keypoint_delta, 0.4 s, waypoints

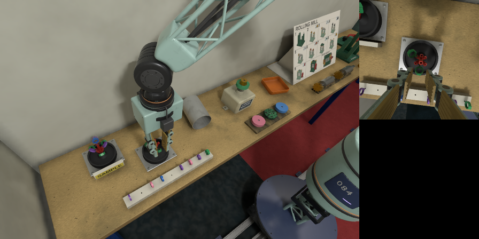R -36 624 373, 1 100 -2, 84 0 54, 33. Camera 718, 4 78 63, 100 -5 0

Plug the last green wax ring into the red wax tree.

R555478510469493498481505468
